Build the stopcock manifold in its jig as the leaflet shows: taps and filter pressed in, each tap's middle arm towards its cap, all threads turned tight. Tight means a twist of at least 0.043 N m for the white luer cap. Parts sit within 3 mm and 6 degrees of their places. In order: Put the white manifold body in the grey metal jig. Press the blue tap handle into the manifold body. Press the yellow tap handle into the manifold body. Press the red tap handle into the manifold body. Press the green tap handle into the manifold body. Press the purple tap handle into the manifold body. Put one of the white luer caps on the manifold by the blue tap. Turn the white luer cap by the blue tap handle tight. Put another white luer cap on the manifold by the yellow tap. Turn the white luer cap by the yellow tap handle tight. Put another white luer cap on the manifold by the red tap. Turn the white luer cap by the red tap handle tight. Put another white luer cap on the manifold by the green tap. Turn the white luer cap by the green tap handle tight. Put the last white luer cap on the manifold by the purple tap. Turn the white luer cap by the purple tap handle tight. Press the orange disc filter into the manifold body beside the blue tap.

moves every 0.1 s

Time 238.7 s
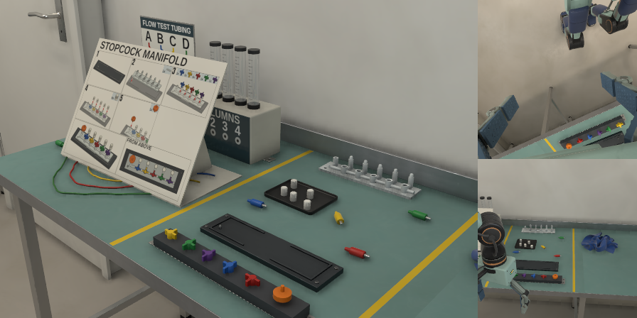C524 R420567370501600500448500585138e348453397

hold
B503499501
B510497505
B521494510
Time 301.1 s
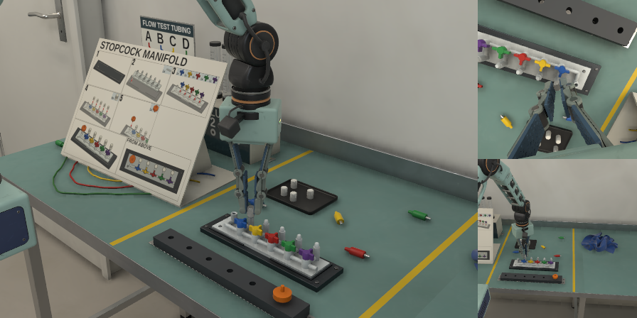C524 R500611463501600501404500527012e449474435

R500504499499555501500
R500504499499557501500
R500504499500556500500
R500504499500556499500
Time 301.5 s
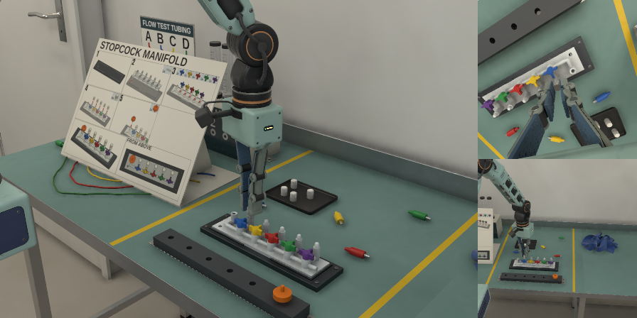C524 R500611463500600501455499589012e446475442

R500504499499556500500
R500504499499555500500
R500504499500556500500
R500504499500555500500
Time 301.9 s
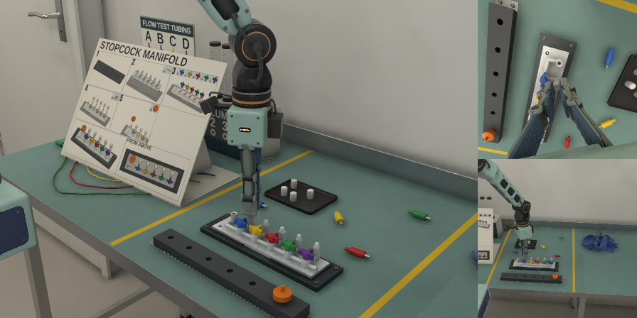C524 R500611463500600501534499594012e443475449

R500504499499556500500
R500504499499555500500
R500504499499555500500
R500504499499556499500
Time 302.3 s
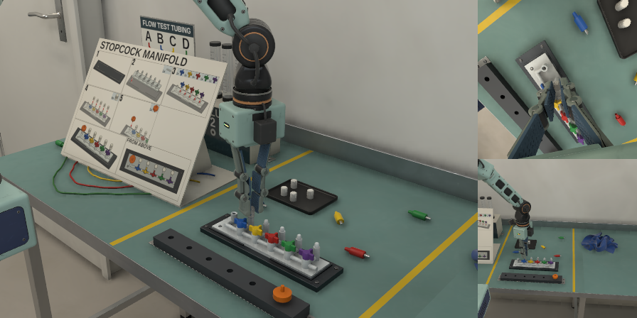C524 R500611463500600501592500540012e440478457

R500503499499556499500
R500503499499555500500
R501503499499557500500
R501503499499554500500
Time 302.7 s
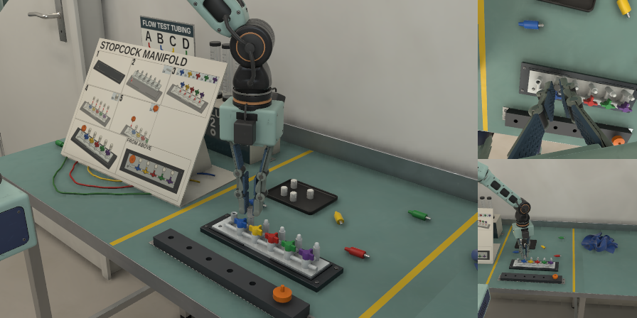C524 R500611463499600501592501460012e437481465

R501503499499549499500
R501503499499540499500
R501503499499524499500
R501503499499509500500
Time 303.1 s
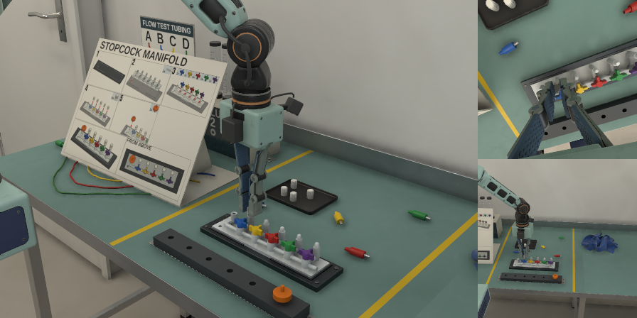C524 R500611463500600501564501423012e434484470

hold
hold
R500502499
R500501500
hold
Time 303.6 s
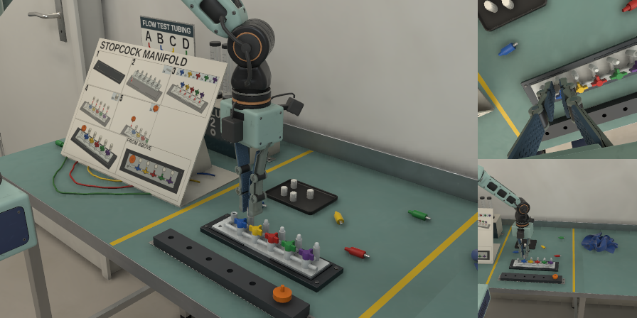C524 R500611463500600500563500423012e434484470

R500500500500500500510
hold
hold
hold
R500499500
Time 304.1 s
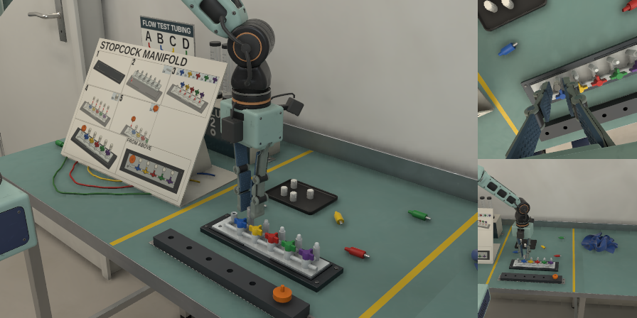C524 R500611463500600500563500423022e434484470

R500494500499496500500
R500490500500490500500
R500492500500476500500
R500497499500462500500
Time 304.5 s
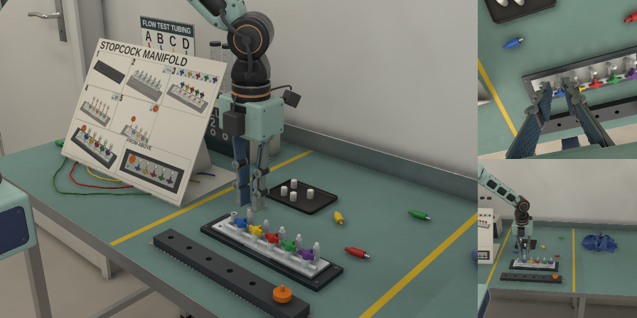C524 R500608463500600500576500436022e433481468

R501500500500453500500
R500501500500449501500
R500500500500447501500
R500500500501446500500
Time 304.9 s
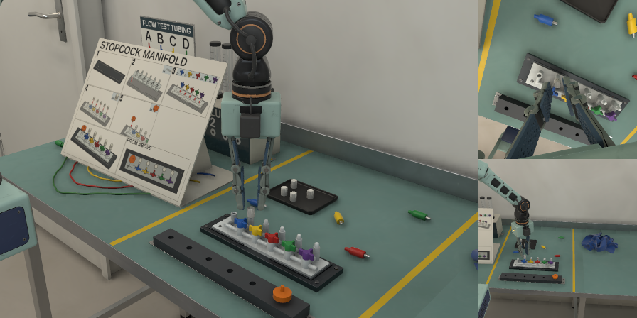C524 R500608463500600499600500504022e436478461

R500500500501447500500
R500500500500446500500
R500500501500446500500
R500500500500447501500
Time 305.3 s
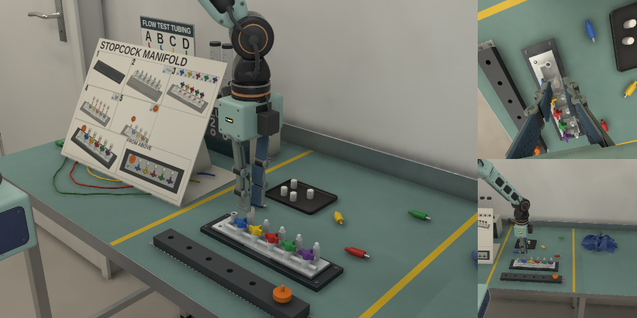C524 R500608463500600500567500575022e439475454

R500500500500447501500
R500500500501446500500
R500500500501446500500
R500500500500447501500
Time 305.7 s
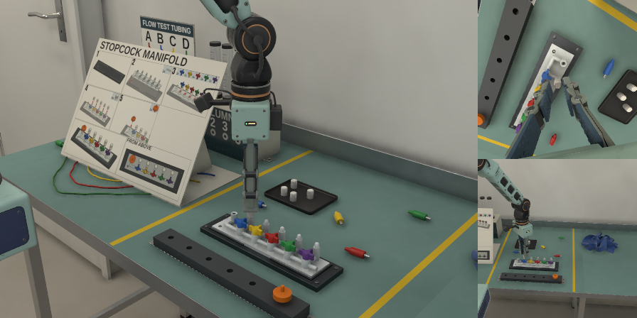C524 R500608463500600500493500600022e443474446

R500500501500447501500
R500500500500447500500
R500500500501447500500
R500500500500447500500
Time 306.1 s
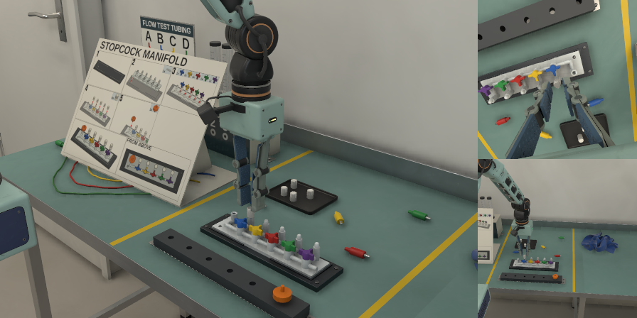C524 R500608463500600500424500565022e446473440

R500501500500449500500
R500501500500455501500
R500506500500470501500
R500509500501484500500
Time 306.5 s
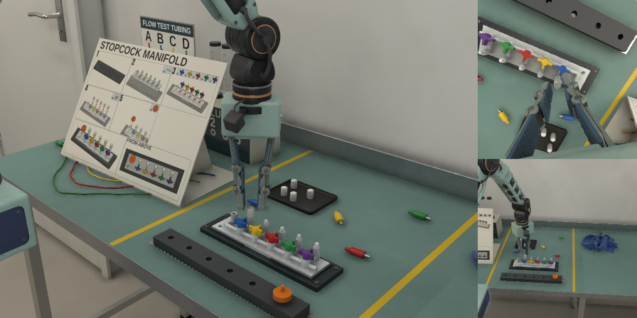C524 R500609463500600500400500507022e449474435

R500507500501493500500
R500502500500498500478
hold
R499500500
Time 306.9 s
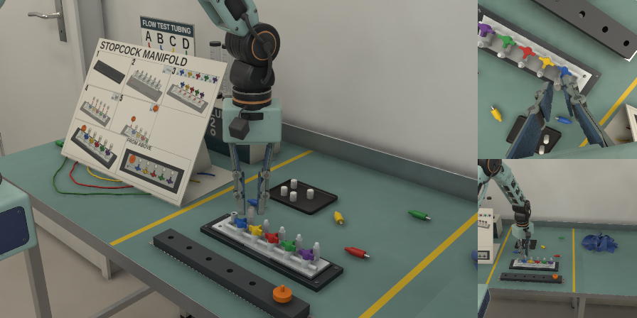C524 R500611463500600500400500500016e450475434

hold
hold
hold
hold
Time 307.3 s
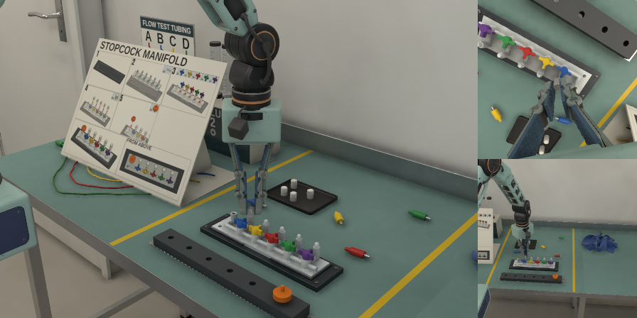C524 R500611463500600500400500501012e450475434

R500502500
R500503500500503500500
R500504500500515500500
R500504499500530500500
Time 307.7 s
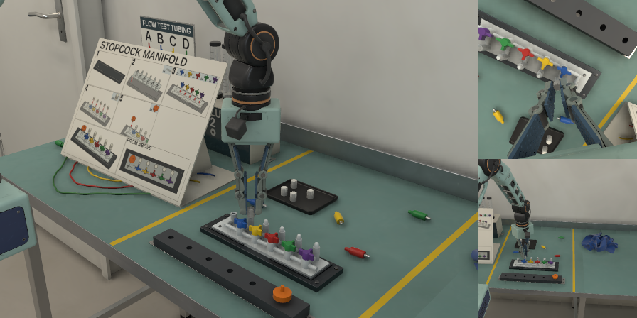C524 R500611463500600500400500509012e450475435

R500504499500542500500
R500504499499549500500
R499504500499553500500
R499504500500553500500
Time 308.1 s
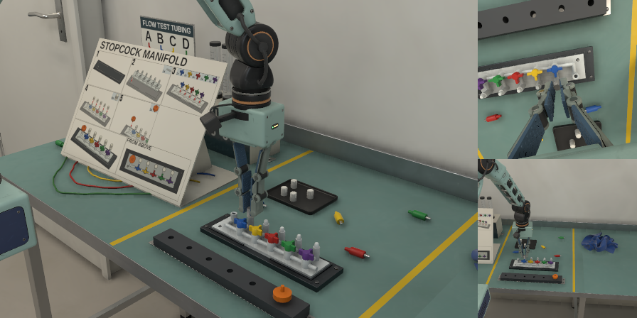C524 R500611463500600500429500570012e447475441

R499504500500552500500
R499504500499552500500
R499504500499552500500
R499504500500553500500
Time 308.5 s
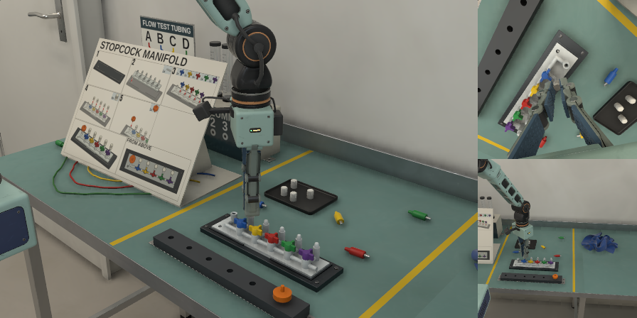C524 R500611463501600500498500600012e444475448

R499504500500552500500
R499504500500552500500
R499504500500553500500
R499504501499554500500
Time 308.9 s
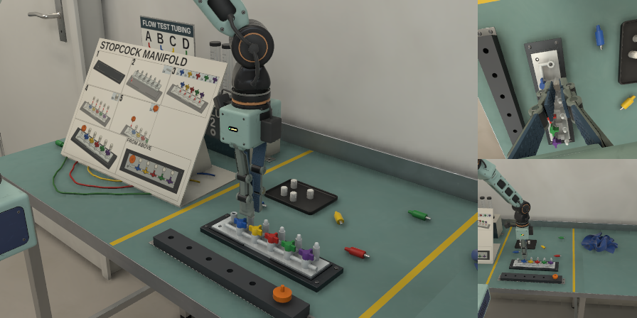C524 R500611463501600501568499573012e441477455

R499504501499552500500e492510523
R500504501500553500500e492510522
R500504501500552500500
R500504501499553500500
